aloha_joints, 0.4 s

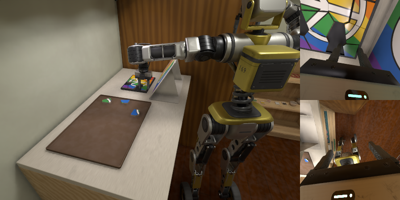R joints 110 34 -65 110 -60 116 -93, 321 -118 1258, 0 0 -100, 0 -100 0, 110. L joints 38 84 -60 95 -97 69 -8, 355 483 889, 0 0 -100, -33 -95 0, 50. Torso joints 484. Base. Camera -667 501 1441, 84 -5 -54, -6 -100 0
[0.670, 1.459, -1.056, 1.657, -1.698, 1.198, -0.136, 0.45, 1.912, 0.585, -1.138, 1.916, -1.042, 2.020, -1.620, 1.00, 0.484, 0.000, 0.000, 0.000]

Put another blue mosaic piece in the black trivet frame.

[0.671, 1.506, -1.047, 1.705, -1.676, 1.207, -0.173, 0.48, 1.912, 0.585, -1.138, 1.917, -1.041, 2.020, -1.619, 1.00, 0.484, 0.000, 0.000, 0.000]
